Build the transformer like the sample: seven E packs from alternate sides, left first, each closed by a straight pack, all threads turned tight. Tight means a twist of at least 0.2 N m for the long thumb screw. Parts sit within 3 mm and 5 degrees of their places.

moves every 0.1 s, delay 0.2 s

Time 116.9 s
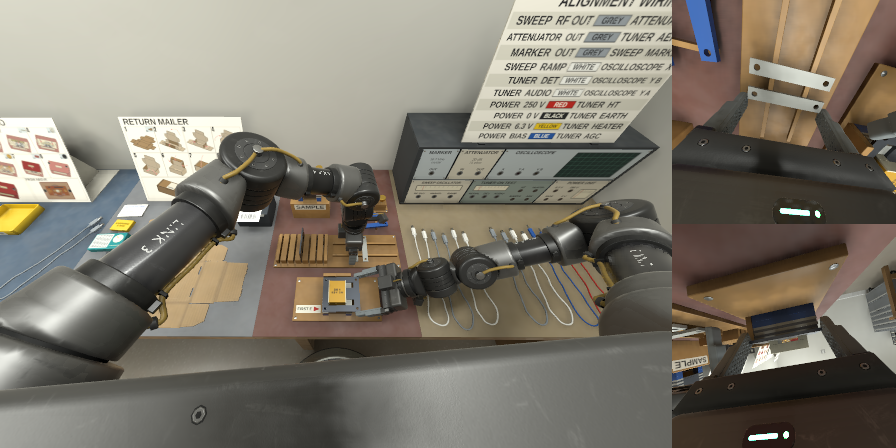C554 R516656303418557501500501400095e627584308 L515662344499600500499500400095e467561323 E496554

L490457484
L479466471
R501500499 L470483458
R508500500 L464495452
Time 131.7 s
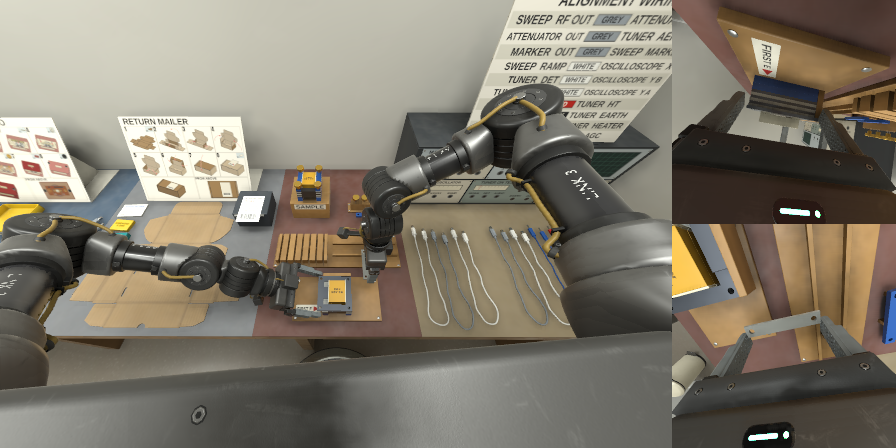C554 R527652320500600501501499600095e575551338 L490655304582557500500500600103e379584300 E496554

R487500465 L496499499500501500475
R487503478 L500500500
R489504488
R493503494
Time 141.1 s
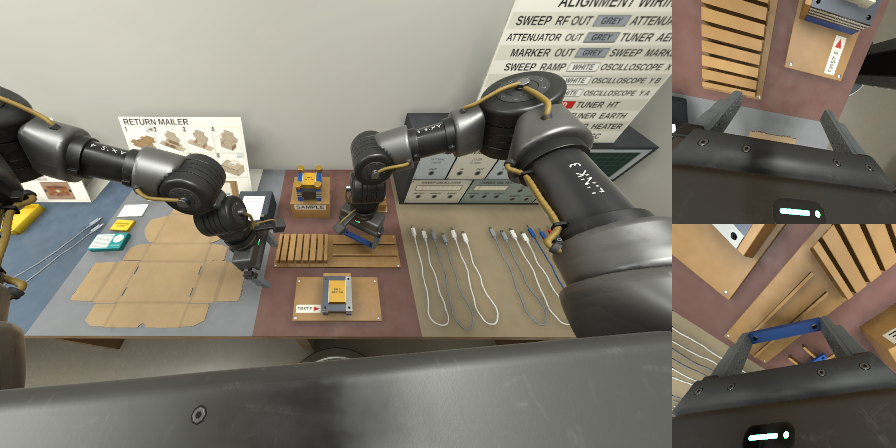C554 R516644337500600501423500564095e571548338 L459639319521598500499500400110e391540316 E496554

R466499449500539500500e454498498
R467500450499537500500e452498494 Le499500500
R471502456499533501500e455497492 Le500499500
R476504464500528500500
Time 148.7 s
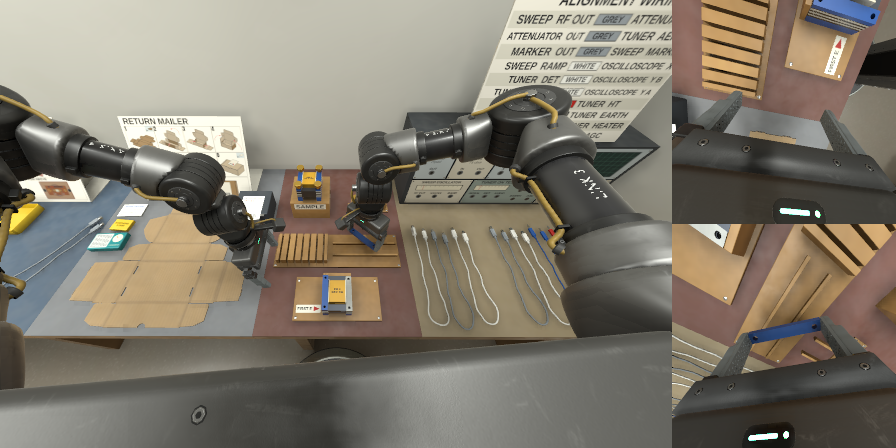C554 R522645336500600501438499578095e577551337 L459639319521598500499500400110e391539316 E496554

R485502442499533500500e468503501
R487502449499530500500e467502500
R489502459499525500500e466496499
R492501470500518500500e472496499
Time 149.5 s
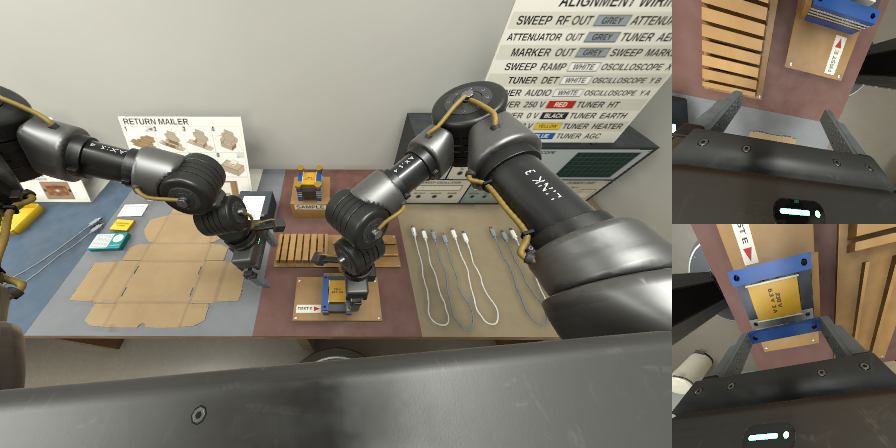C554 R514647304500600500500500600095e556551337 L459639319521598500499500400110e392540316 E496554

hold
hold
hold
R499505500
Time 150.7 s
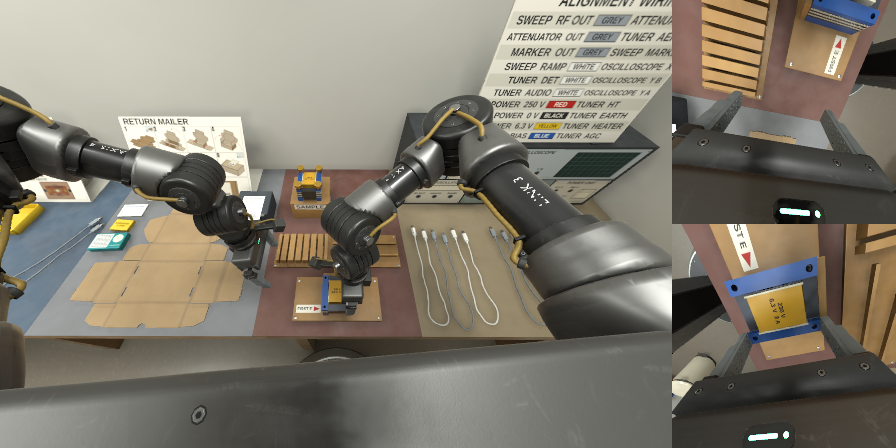C554 R512652304500600500501500600095e554555337 L459639319521598500499500400110e391540316 E496554

hold
hold
hold
hold
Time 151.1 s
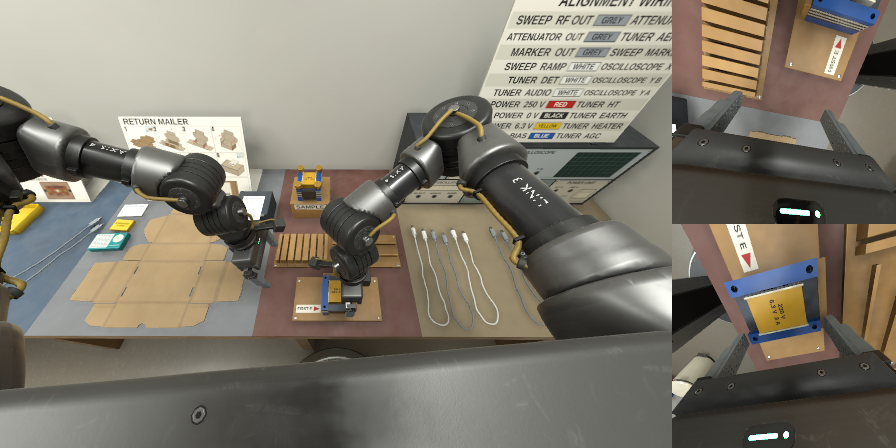C554 R511652304500600500501500600106e554555337 L459639319521598500499500400110e391540316 E496554

hold
hold
R501500500
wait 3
R501490501
R501481505500500500460
R503480522500500500460
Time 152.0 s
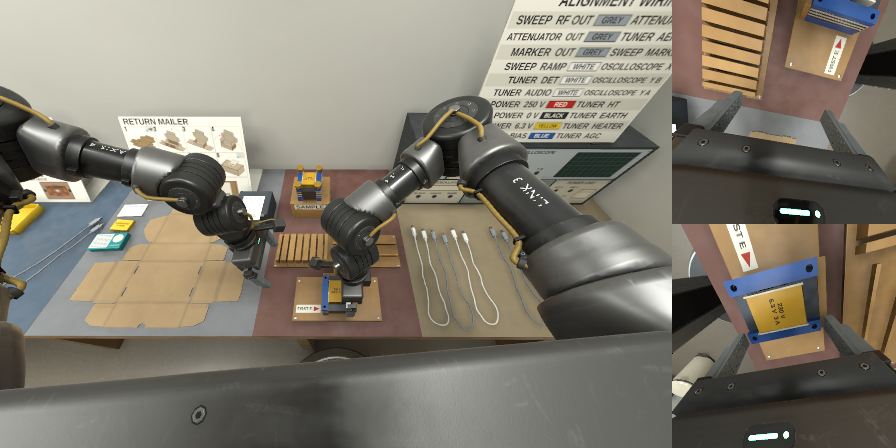C554 R512652304500600500501500600106e554554337 L459639319521598500499500400110e391540316 E496554

R505485541500500500460
R506492554e529484502
R507498559500500500460
R507501560501500500463
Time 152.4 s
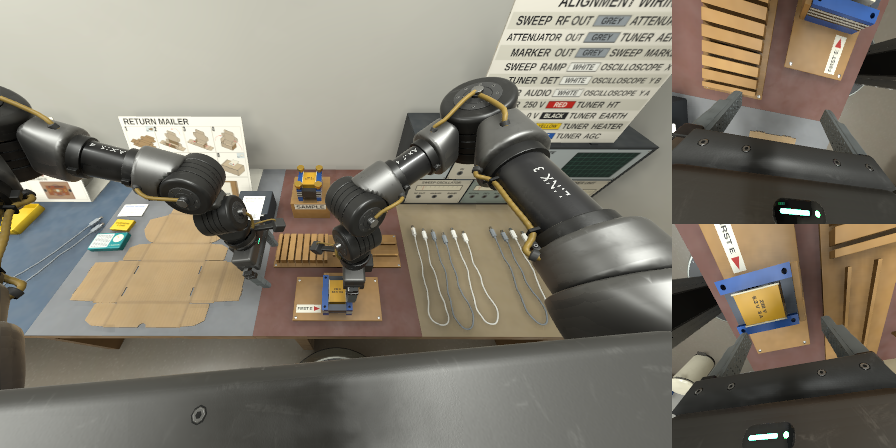C554 R513644316500600500501500600084e564547338 L459639319521598500499500400110e392540316 E496554

R506501560
R507501560
R507501559e500499500
R507501560e492497500
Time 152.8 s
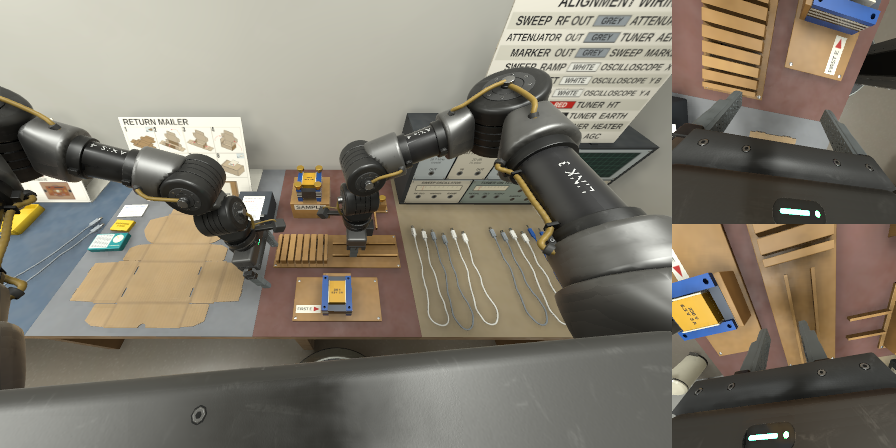C554 R516645341500600500500500600040e569546338 L459640319521598500499500400110e392540316 E496554

R506501561
R506500558
R506501557500500500500
R506501551
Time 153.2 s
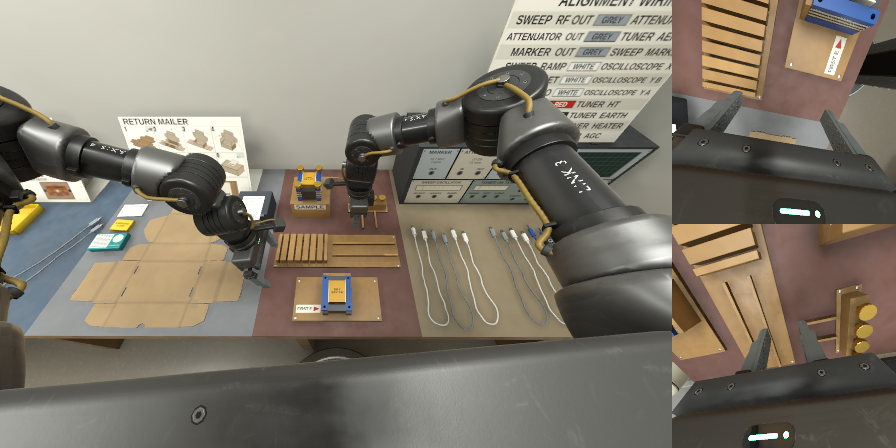C554 R519645366500600500501500600040e564546338 L459639319521598500499500400110e391540316 E496554

R504501542
R503501531
R501501520
R500501510
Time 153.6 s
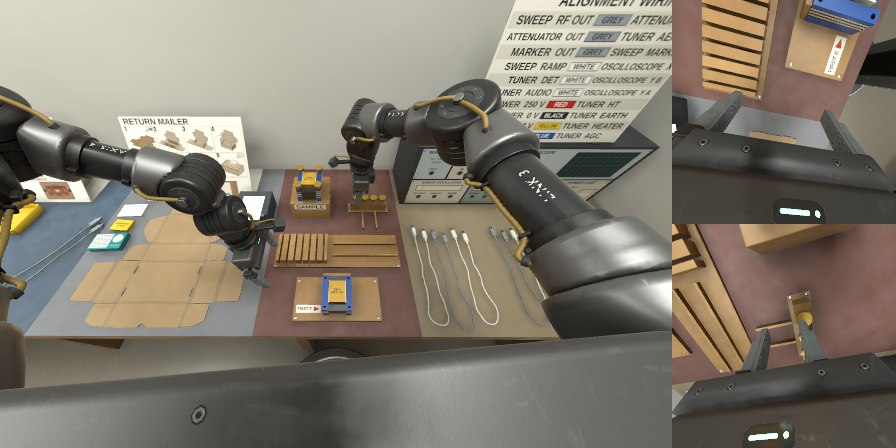C554 R522645387499600499500501600040e550552336 L459639319521598500499500400110e391540316 E496554

R500500504
hold
hold
hold
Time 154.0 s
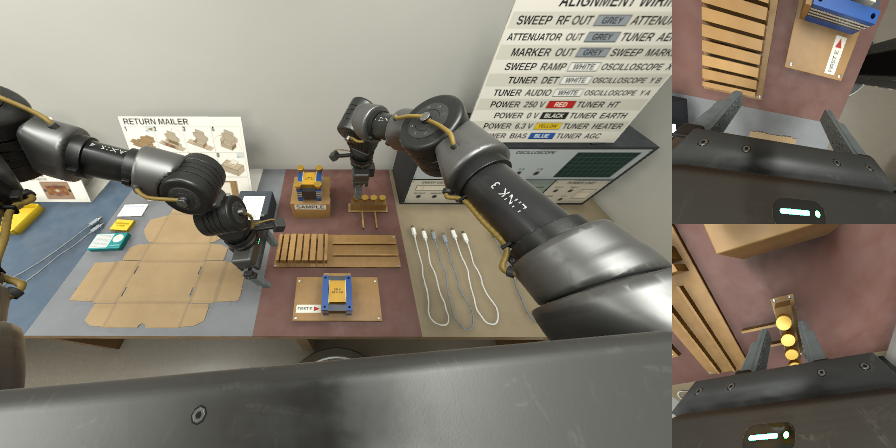C554 R522645391500600500501500600040e545555335 L459639319521598500499500400110e392540316 E496554

hold
R499508499
R499516499
R498518499
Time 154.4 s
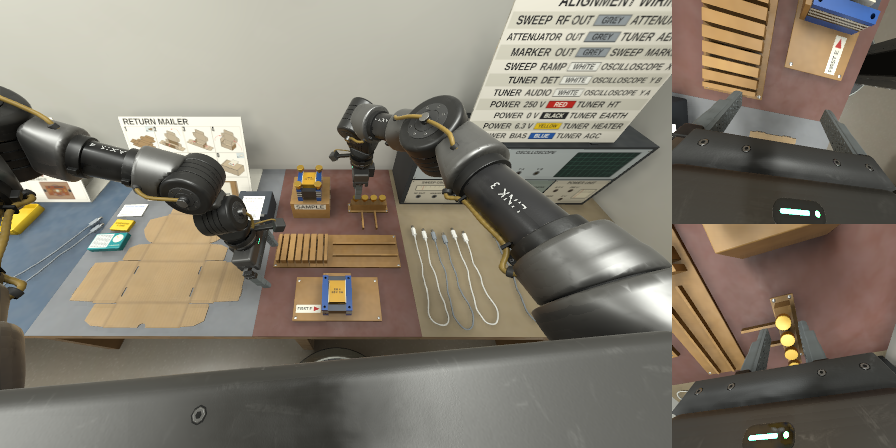C554 R522646391500600500501500600040e545556335 L459639319521598500499500400110e392540316 E496554

R499513501501500500473
R500507500
hold
hold
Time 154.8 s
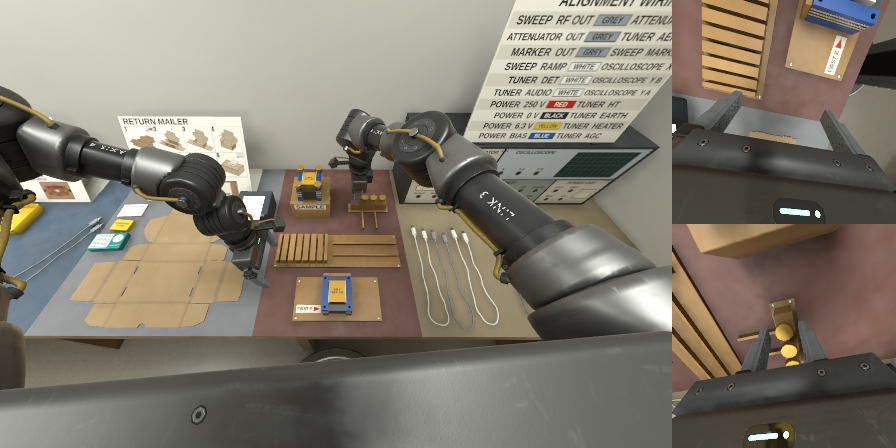C554 R521652391500600501501499600029e543561334 L459639319521598500499500400110e392540316 E496554

hold
R500500500
R500499500
R500495499
R500490500
R501485500
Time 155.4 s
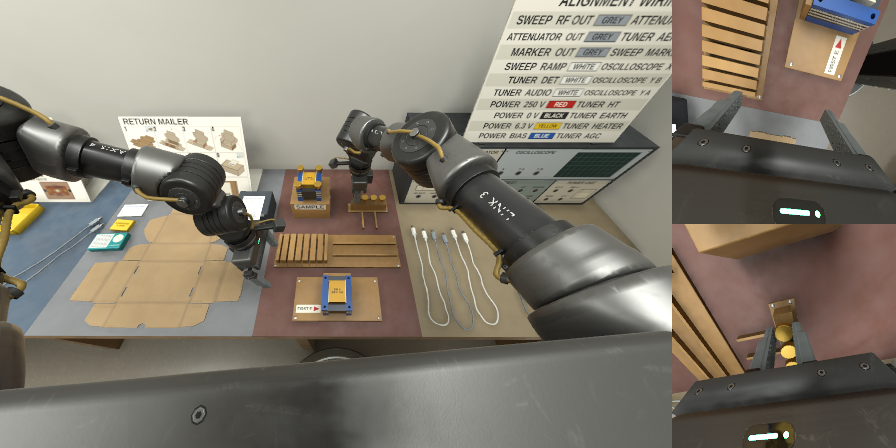C554 R521652391500600501500499600024e544560335 L459639319521598500499500400110e392540316 E496554

R500481499
R500480499
R500479500499500500500
R501480500
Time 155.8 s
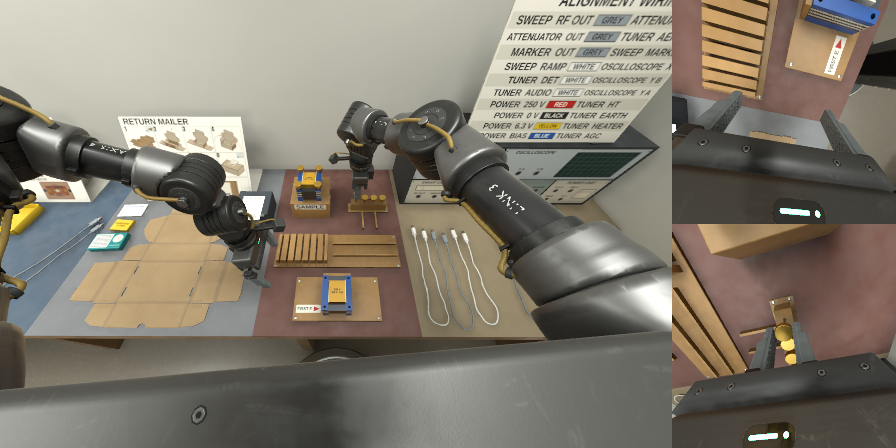C554 R521645391500600501500499600024e546554336 L459639319521598500499500400110e391540316 E496554

R500481499500498500500
R498486490500488500500
R495491481500475500500
R492492469500460500500
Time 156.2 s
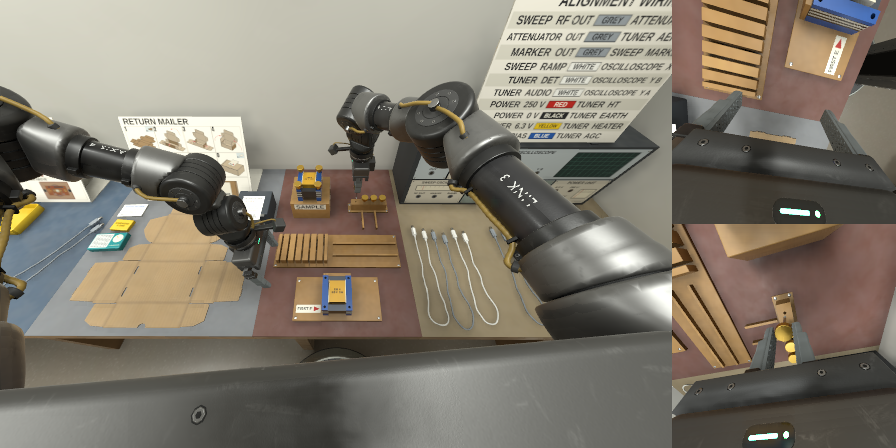C554 R522637390500600500498500600024e549547336 L459639319521598500499500400110e392540316 E496554

R490490461500448500500
R489489457500443500500
R488489455499441500500
R488491455499441500500
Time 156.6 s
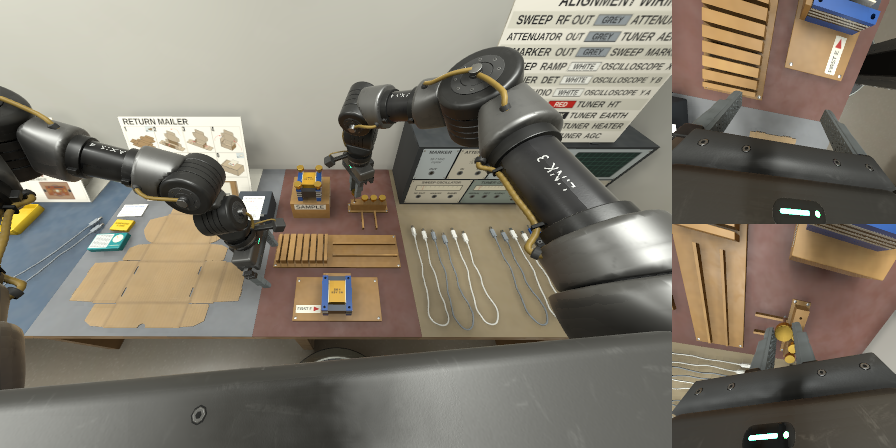C554 R518634377500600501439499579024e559536336 L459639319521598500499500400110e391540316 E496554

R488493455499442500500e503480496
R489496456499442500500e498484496
R489498456500441500500e494486496
R489500456500441500500e489485495
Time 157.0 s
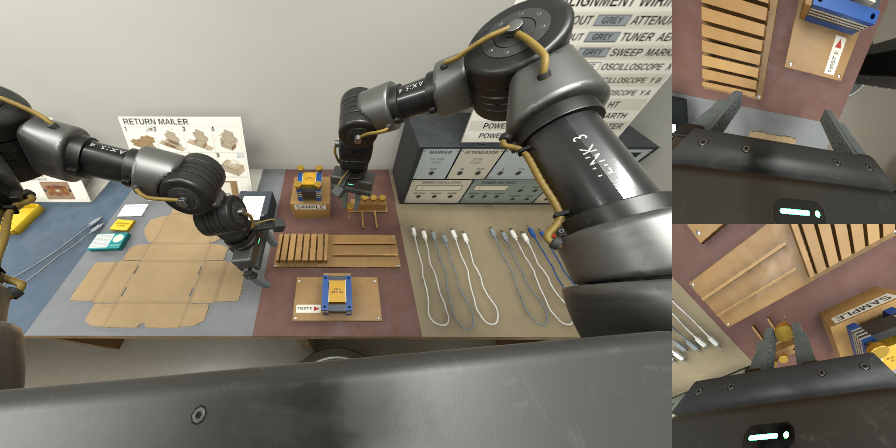C554 R513630358500600500400500505024e560526335 L459639319521598500499500400110e391540316 E496554

R488500456500442500500e485485494
R488500456500441500500e482485493
R488500456500441500500e479487492
R489499457499441500500e477488491
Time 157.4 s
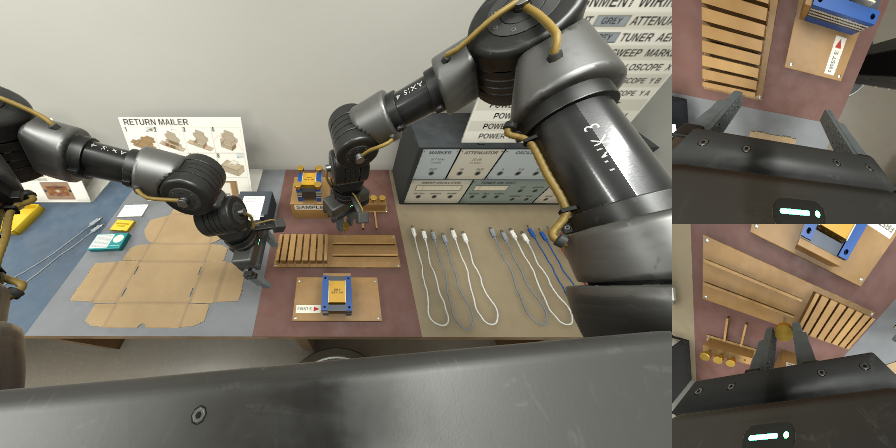C554 R508631339500600501431500427024e554520332 L459640319521598500499500400110e391540316 E496554

R489500456499441499500
R489500456500441500500
R489500456500442500500e479502495
R489499457500442500500
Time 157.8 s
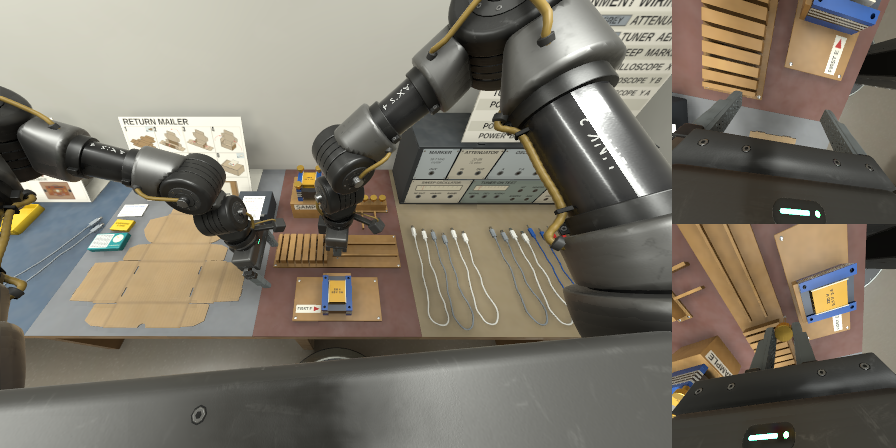C554 R503630321500600500512500401024e543515328 L459639319521598500499500400110e391540316 E496554

R489501458500443500500e477511496
R490505463500449500500e478514497
R492509469499458500500e483523501
R494510477499469499500e486523502
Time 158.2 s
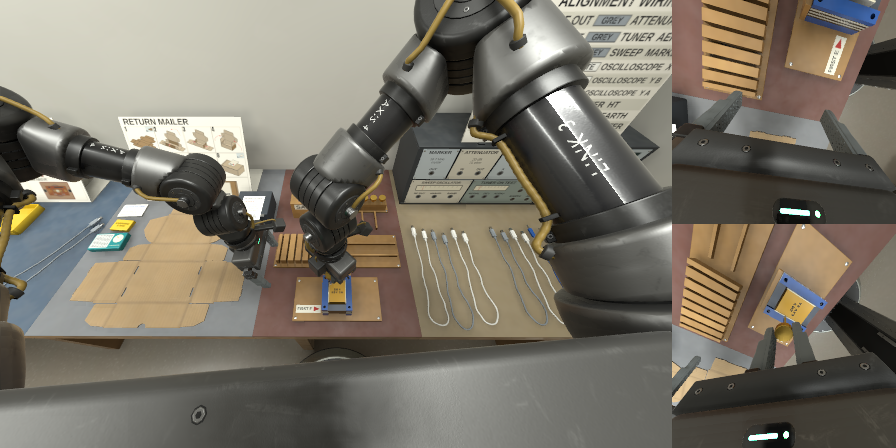C554 R498631303500600501581501442024e534519327 L459639319521598500499500400110e392540316 E496554

R496510484500479500500e490523503
R498507492500489500500e496517503
R500503497500496500500e501512503
R500501499500499500500
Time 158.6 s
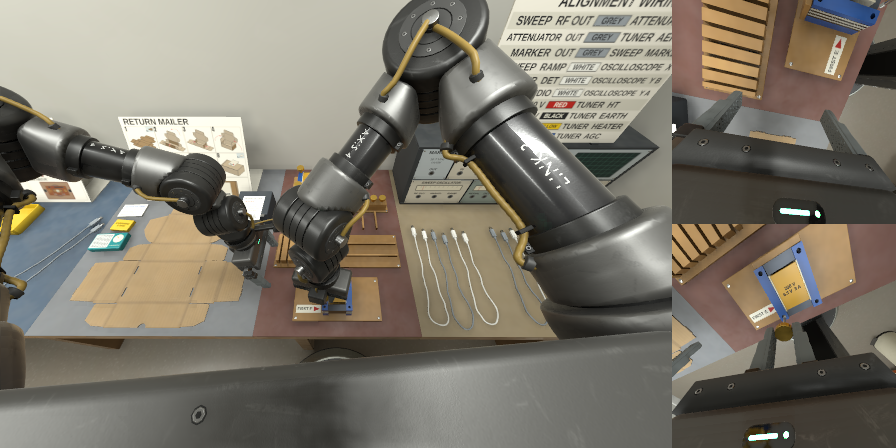C554 R496635294500600500598500480024e530528328 L459640319521598500499500400110e392540316 E496554

hold
hold
hold
R500502500501500501500
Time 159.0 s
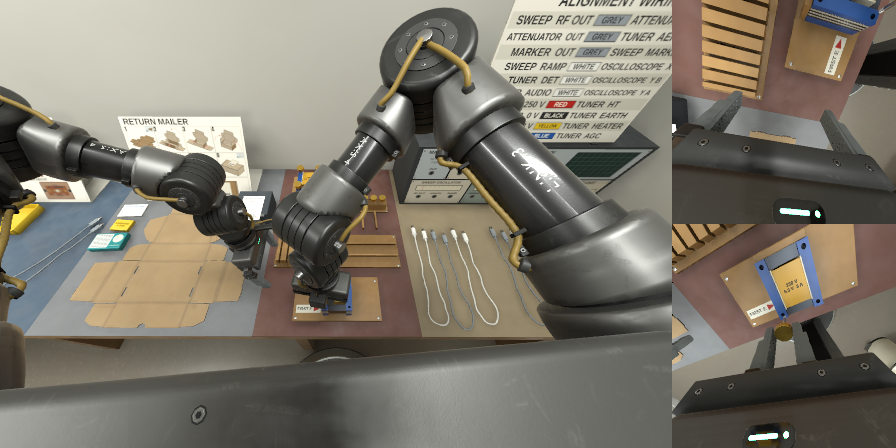C554 R496635294500600500598500482024e531530328 L459639319521598500499500400110e392540316 E496554

R499504501502500502500
R499506500
R500507500500498501500
R500508500500487500500
R501509500500475500500
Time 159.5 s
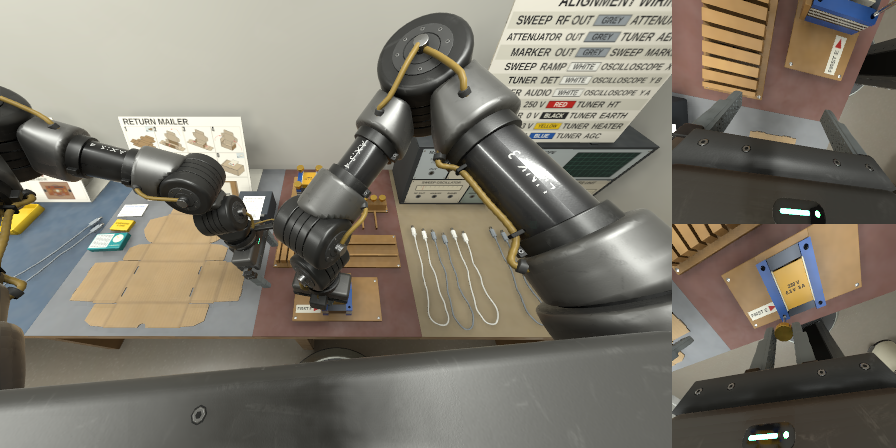C554 R495637294498600502598502482024e530532329 L459639319521598500499500400110e391540316 E496554

R501511500500467500500e503516504
R500513500500465500500e507523507
R500513500500464500500
R501513500500466500500
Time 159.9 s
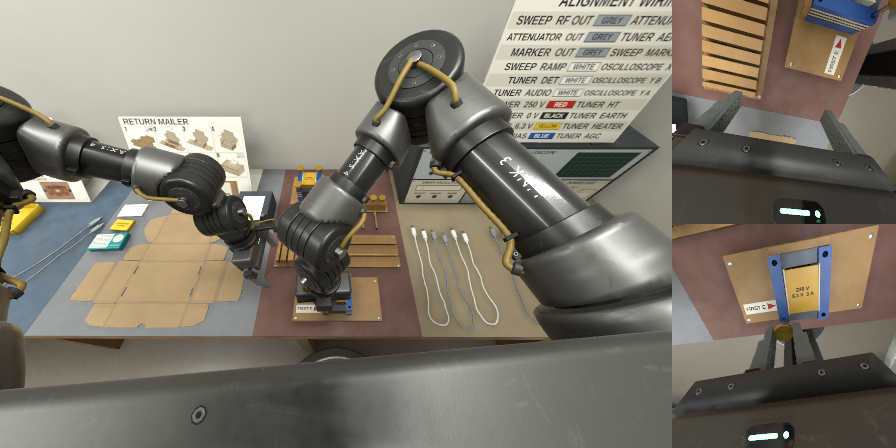C554 R495642294498600501598502520024e531539330 L459639319521598500499500400110e392540316 E496554

R500509500500478500500
R500506500
R500503500500503500500
R500501500500511500500
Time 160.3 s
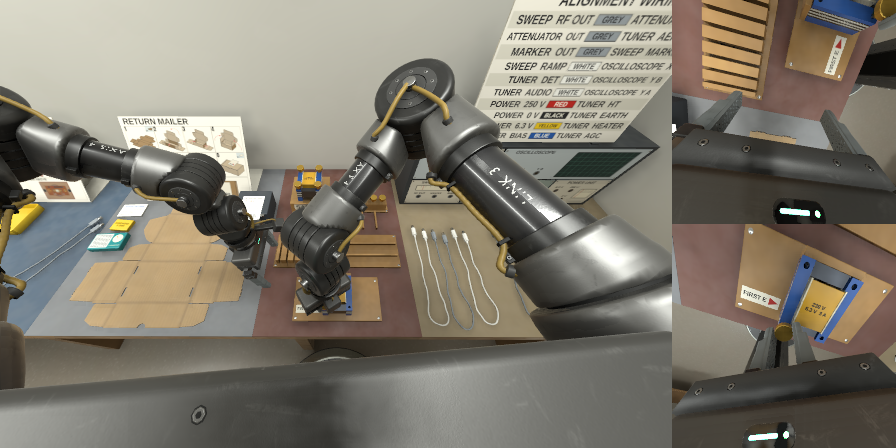C554 R495646294498600500583502556024e531542331 L459639319521598500499500400110e391540316 E496554

R500501500500530500500
R500501500500549500500
R501501500500559500500
R501501500500560500500e499504500
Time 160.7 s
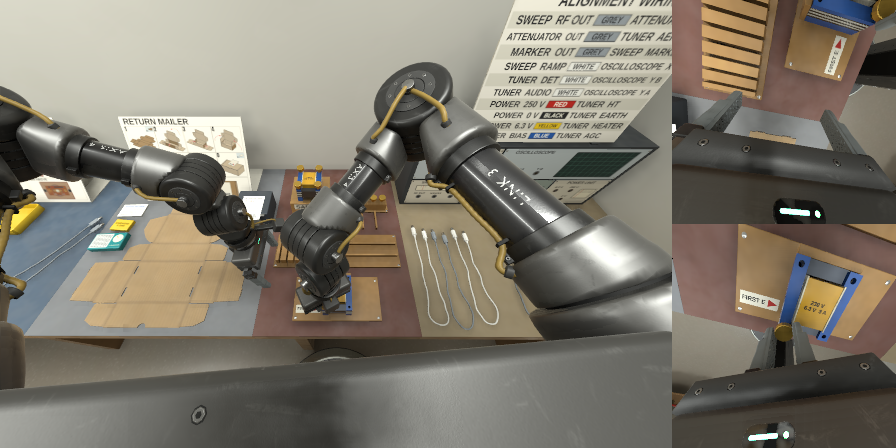C554 R495647294498600500596502529024e531544331 L459639319521598500499500400110e391540316 E496554

R501501500500560500500
R501501500500561500500
R501501500500560500500
R501501499500560500500
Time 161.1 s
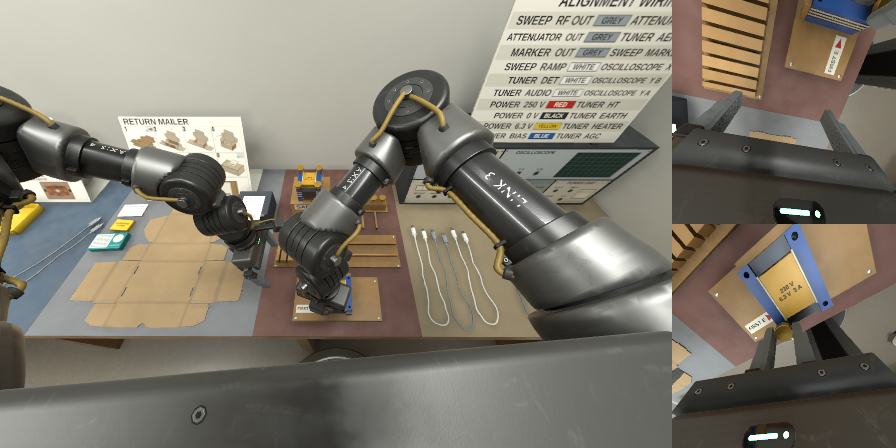C554 R496647294499600502584502446024e531546331 L459639319521598500499500400110e392540316 E496554

R501501499500561500500e499505500 Le500500500
R501501499500561500500
R501501499500560500500
R501501499500560500500
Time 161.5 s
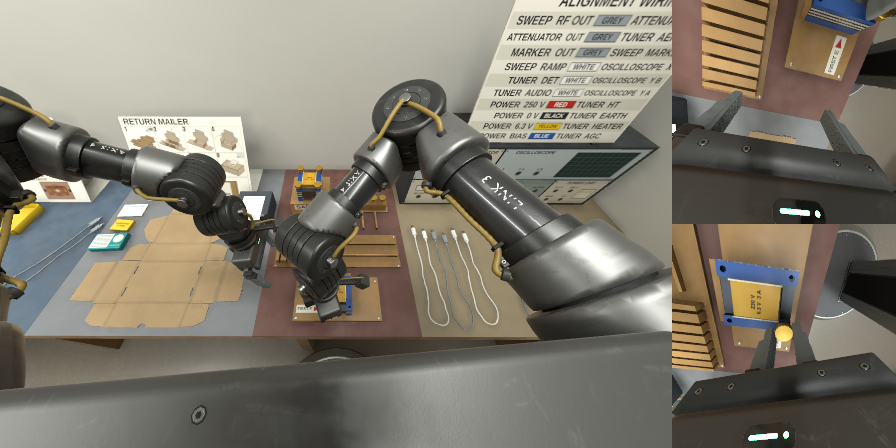C554 R496647294501600502512502401024e531548331 L459639319521598500499500400110e392540316 E496554

R501501499500560500500e501504501
R500501499500560500500e499500500
R500501499500560500500
R500501499500561500500e504505502
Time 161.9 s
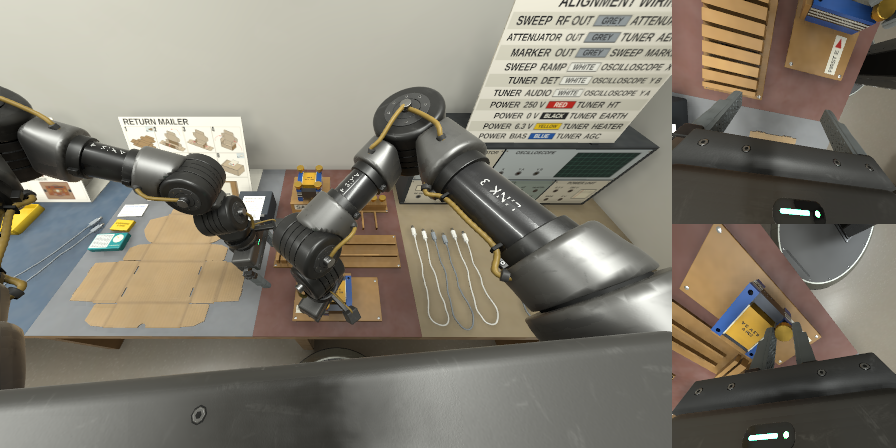C554 R496647294502600501433502426024e532550331 L459640319521598500499500400110e392540316 E496554

R500501499500561500500
R500501499500560500500
R500501499500560501500
R500501499500560501500e506507502
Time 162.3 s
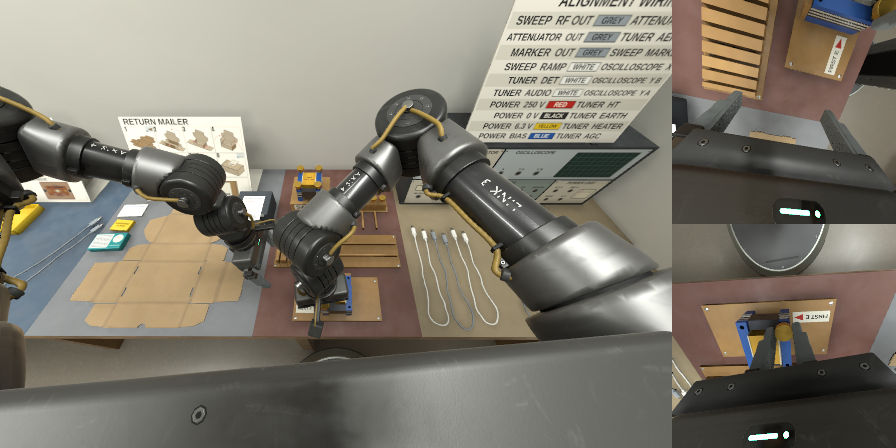C554 R496647294502600499400502505024e534552332 L459639319521598500499500400110e392540316 E496554

R500501499499560500500e504503501
R500501499499560500500e503500501
R500501500499560500500
R500501500499560500500e502502500
